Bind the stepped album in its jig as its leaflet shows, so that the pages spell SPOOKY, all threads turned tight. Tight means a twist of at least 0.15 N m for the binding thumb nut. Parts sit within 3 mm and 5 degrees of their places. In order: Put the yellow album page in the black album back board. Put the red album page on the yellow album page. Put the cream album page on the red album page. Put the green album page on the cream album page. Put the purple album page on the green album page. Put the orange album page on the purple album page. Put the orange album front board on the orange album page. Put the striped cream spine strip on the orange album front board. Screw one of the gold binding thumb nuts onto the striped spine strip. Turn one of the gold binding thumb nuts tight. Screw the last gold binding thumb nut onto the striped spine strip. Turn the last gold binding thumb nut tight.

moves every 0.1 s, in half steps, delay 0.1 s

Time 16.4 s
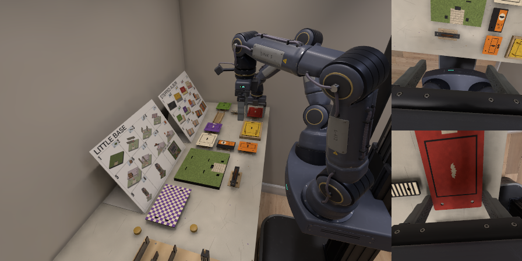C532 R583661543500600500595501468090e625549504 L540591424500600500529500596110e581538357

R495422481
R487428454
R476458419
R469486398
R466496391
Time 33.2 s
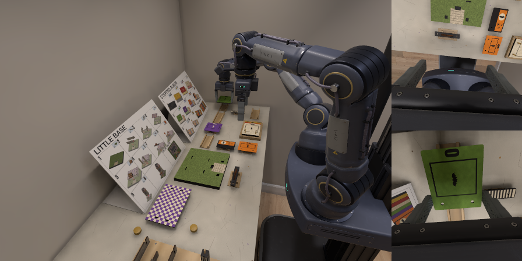C532 R540647569499600500595501469090e598574521 L540591424500600500529500596110e581538357

R540494392
R538498394
R540498394
R540498394
R540498394
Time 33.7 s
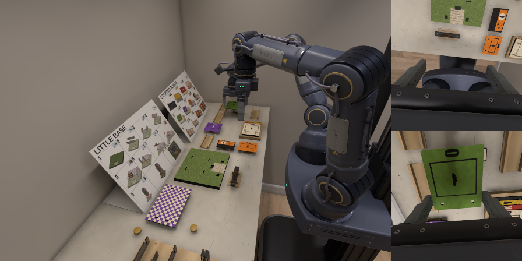C532 R550646541499600501595501469090e612554508 L540591424500600500529500596110e581538357

R538498394
R538498394
R540498394
R540498392
R536500401
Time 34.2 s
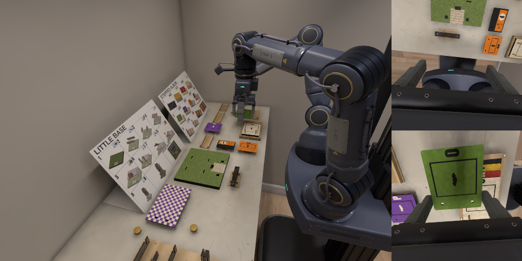C532 R561646513499600501595501469090e623545497 L540591424500600500529500596110e581538357

R532500412
R527502432
R515508461
R506512482
hold
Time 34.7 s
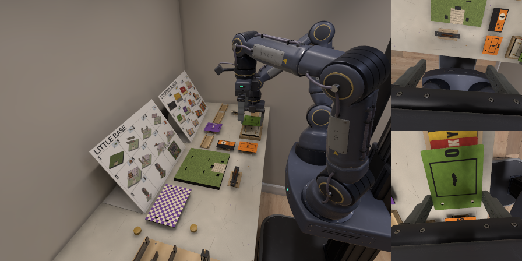C532 R567648495500600501595501469090e630542492 L540591424500600500529500596110e581538357

hold
hold
R500502492500502500493
R497506486
R497512488
R500516492500500500504
